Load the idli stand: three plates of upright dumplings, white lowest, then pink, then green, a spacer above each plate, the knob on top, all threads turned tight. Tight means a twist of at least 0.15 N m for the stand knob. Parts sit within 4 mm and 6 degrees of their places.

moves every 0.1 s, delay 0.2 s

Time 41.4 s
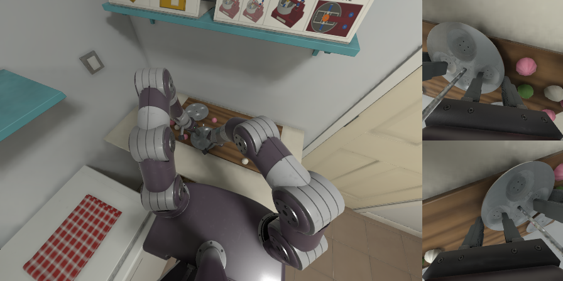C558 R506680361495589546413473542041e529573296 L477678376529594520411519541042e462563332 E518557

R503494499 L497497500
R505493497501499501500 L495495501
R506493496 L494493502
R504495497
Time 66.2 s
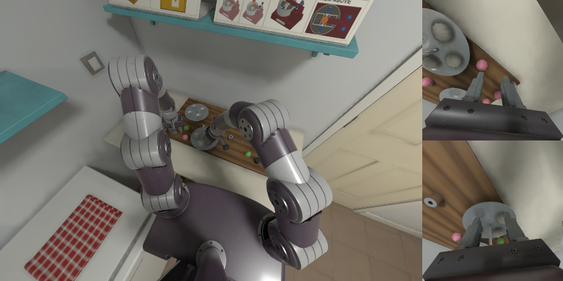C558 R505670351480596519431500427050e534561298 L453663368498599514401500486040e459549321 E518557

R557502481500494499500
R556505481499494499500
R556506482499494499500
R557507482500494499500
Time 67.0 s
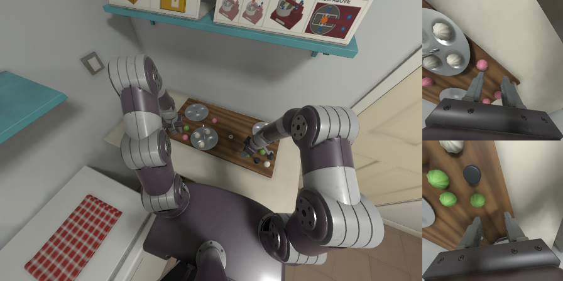C558 R551674337477596516444500417050e560559291 L452663368498599514401500486040e458549321 E518557

R556507482499495499500
R552507483500495499500
R542505486500496499500
R530504489499497499500
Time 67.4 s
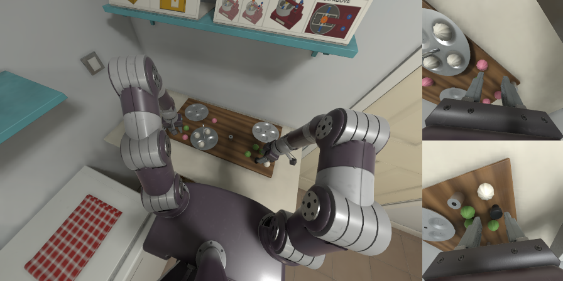C558 R573676330475596514451500413050e574561289 L452663368498599514401500486040e458549321 E518557

R516502494
hold
R501499500500500499500
hold
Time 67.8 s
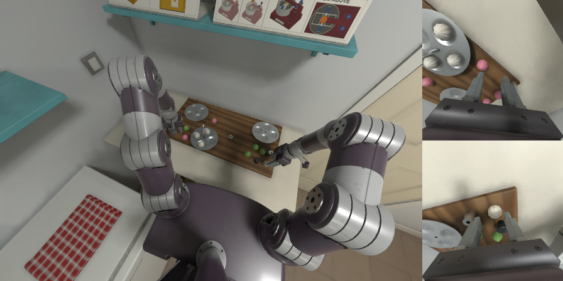C558 R581677327475596513454500411050e579562289 L452663368498599514401500486040e458549321 E518557

hold
hold
R494504499500500500497
R489510499500500500496
R488514500
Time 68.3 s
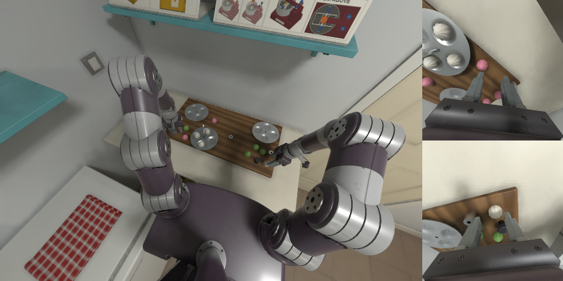C558 R581678328476596513454500411050e578562289 L452663368498599514401500486040e458549321 E518557

R492516500501500500497
R495515500
R497513500500500500497
R499507500
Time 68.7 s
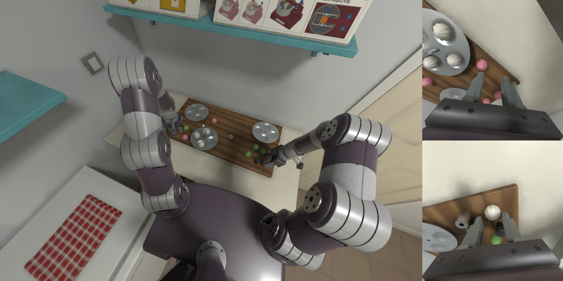C558 R577684328476596513454500411043e578567292 L452663368498599514401500486040e458549321 E518557

hold
R500500499
hold
hold
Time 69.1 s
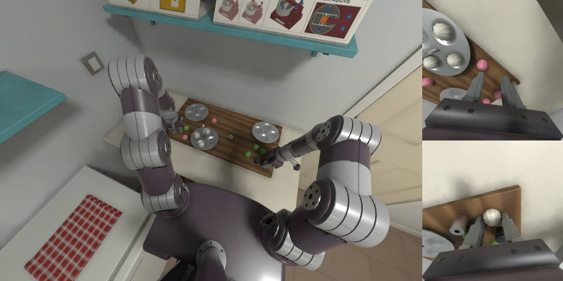C558 R576687328476596512454500411040e578568293 L452663368498599514401500486040e458549321 E518557

hold
R500499499500500500497
R500499499500500500496
hold
R500499499500500500497
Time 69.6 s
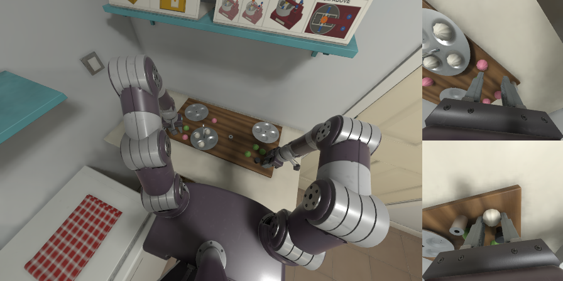C558 R576687328476596512454500411037e578568293 L452663368498599514401500486040e458549321 E518557

hold
hold
hold
hold
hold
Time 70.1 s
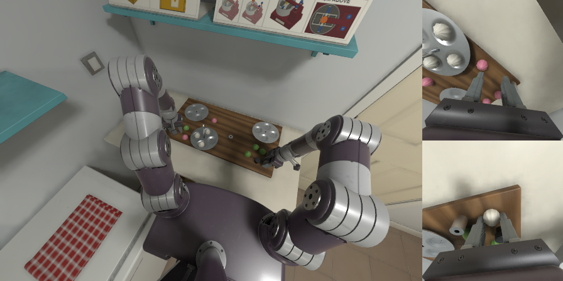C558 R576687328476596512454500411034e578568293 L452663368498599514401500486040e458549321 E518557

R500499499501500500497
R500499499501500500496
R500499499500500500509
R500500499500500500497
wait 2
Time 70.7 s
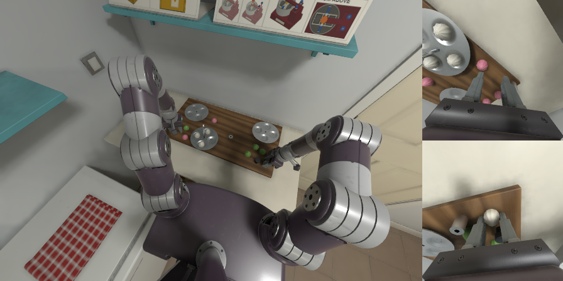C558 R576687328476596513454500411033e578568293 L452663368498599514401500486040e458549321 E518557

R500499499500500500509
hold
hold
hold
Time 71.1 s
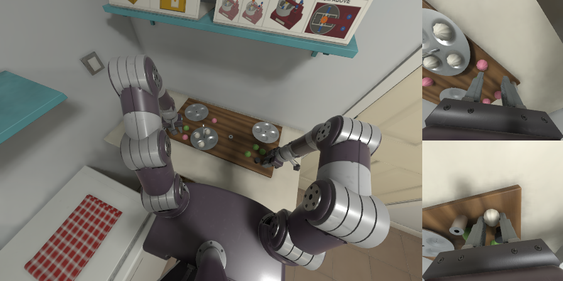C558 R576687328476596513454500411033e578568293 L452663368498599514401500486040e458549321 E518557

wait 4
R500499500
hold
hold
hold
R499488499 L495501501501504500503
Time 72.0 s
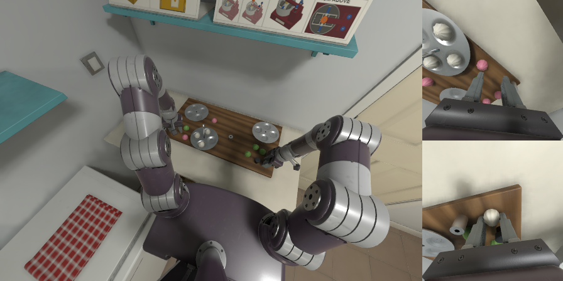C558 R576687328476596513454500411033e578568293 L452663368498599514401500486040e458549321 E518557

R497475500 L489503503501508499500
R487465504 L483505505502512499500
R476462509 L480507507503515499500
R465467515 L478508508503517498500
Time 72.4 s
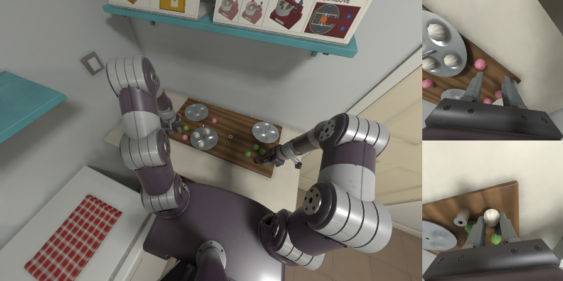C558 R574678329476596513454501411033e574562290 L448664370500599515400501497043e455551322 E518557

R456477519 L477508509504518498500
R451488522e485496502 L478508509506517498500e479509507
R449495523e474501514 L480507509507517498500e487504504
R450499523 L481506508509516497500e479512501
